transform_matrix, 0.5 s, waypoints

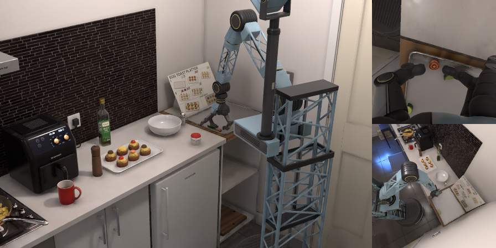R 596 45 25, 1 0 -100, 85 53 1, 37, tips 0 -31 158, 30 123 159, 0 29 160, -30 120 161. Camera -1778 1578 1354, 80 -43 -42, -48 -88 0
matrix: -0.533 0.846 0.009 0.596 0.846 0.533 -0.003 0.045 -0.007 0.006 -1.000 0.025; gripper: 0.037; thumb: 0.000 -0.031 0.158; index: 0.030 0.123 0.159; middle: 0.000 0.029 0.160; ring: -0.030 0.120 0.161

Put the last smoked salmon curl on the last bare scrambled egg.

matrix: -0.533 0.846 0.009 0.596 0.846 0.533 -0.003 0.045 -0.007 0.006 -1.000 0.006; gripper: 0.036; index: 0.030 0.126 0.156; ring: -0.030 0.125 0.157
